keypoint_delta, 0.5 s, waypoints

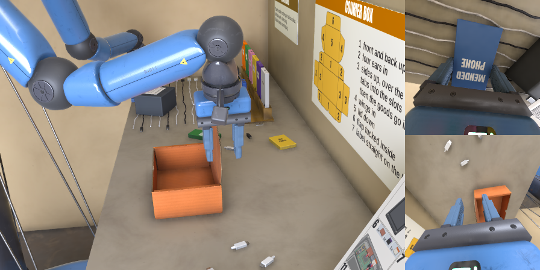R 17 365 760, -1 98 18, -99 1 -11, 44. L -239 539 1694, 21 98 2, 12 0 -99, 84. Base. Camera 557, -2 40 92, 100 6 0

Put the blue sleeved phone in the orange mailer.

R500500500 L500410497499500506502500495 B500500500
